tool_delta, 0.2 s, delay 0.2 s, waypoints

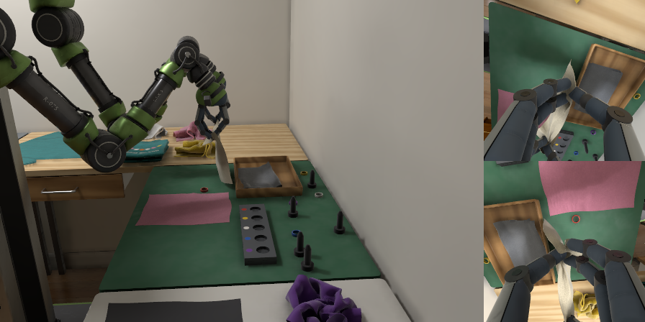R -94 326 1192, 0 100 0, -100 0 -2, 0, tips 0 -6 144, 12 12 144, -12 5 146. L -101 310 1337, 0 100 0, 97 0 25, 0, tips 0 14 144, 12 0 145, -12 0 146. Base. Camera 509, -1 33 94, 100 2 0

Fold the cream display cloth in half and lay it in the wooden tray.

R500492508502500500500t500509496i500499500m500489496 L498508501498500500500t500491496i500507496m500507496 B500500500
